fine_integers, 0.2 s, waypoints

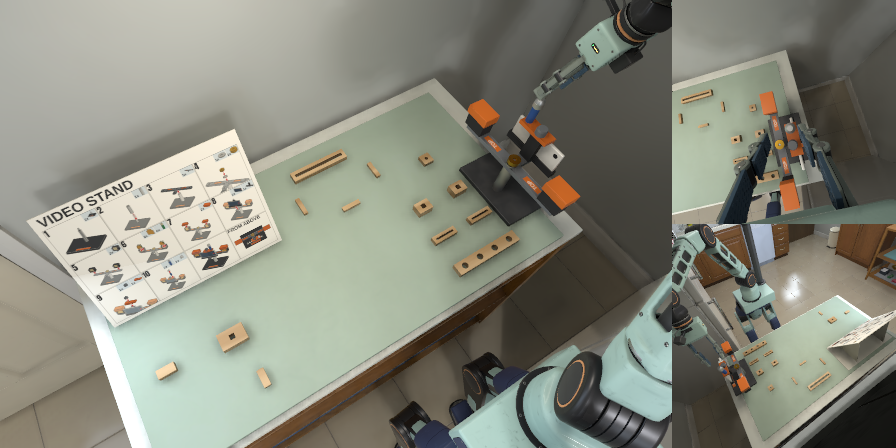R 503 -365 340, 33 1 -94, -1 -100 -1, 49. Base. Camera 169 357 987, 40 -25 -88, -52 -85 0
50329,-36493,34027,-30881,210,-5272,4922,0,0,0

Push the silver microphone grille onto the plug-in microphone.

48829,-35304,35740,-30857,213,-5214,6902,-13,2,-3
